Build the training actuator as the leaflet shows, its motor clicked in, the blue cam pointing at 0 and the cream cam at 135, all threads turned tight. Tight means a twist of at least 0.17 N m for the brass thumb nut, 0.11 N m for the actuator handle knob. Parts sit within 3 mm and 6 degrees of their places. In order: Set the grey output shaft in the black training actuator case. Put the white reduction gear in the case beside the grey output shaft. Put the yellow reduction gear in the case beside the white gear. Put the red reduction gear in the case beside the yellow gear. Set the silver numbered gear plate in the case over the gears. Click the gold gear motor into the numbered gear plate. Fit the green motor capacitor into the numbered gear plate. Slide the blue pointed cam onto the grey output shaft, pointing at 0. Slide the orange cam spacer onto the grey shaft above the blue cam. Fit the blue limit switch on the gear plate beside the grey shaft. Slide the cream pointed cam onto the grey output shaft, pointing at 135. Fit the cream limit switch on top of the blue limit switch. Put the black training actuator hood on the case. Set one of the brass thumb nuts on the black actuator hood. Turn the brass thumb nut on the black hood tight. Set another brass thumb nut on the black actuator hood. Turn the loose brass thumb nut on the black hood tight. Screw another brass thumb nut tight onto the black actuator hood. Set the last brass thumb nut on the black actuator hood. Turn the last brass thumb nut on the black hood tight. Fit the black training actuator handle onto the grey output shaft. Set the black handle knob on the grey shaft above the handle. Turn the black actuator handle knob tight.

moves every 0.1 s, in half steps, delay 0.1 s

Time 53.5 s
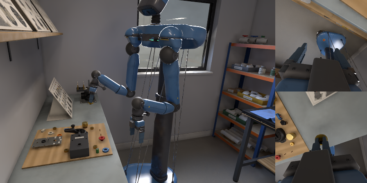C518 R404634601477597494492504600013e485617617 L503654493500600500447500585094e565615539

R449472597509504509500
R452474598509504509500
R452474598509504509500
R451472596510506506500
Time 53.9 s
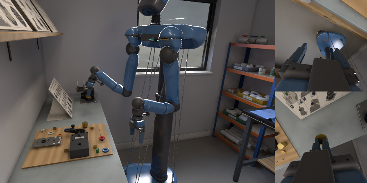C518 R393628622471596501495498600013e476616618 L503654493500600500447500585094e565615539

R451472596509506504500
R452474598508504503500
R454472597508504503500
R454472597507504501500
